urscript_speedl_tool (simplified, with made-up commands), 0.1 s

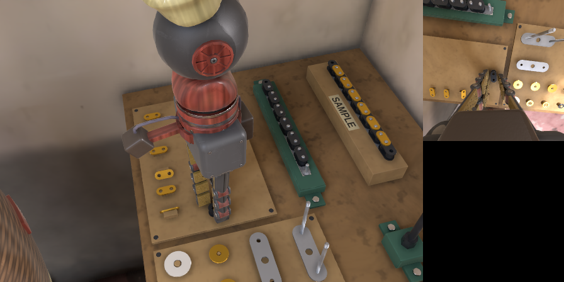R -21 488 304, 0 100 0, 38 0 -93, 23. Base. Camera 1281, -4 76 65, 100 6 0

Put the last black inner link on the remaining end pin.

speedl(in_tool([0.000, 0.000, 0.000, 0.00, 0.00, 0.00]), a=5)
rq_move(236)
set_base([0.000, 0.000, 0.00])
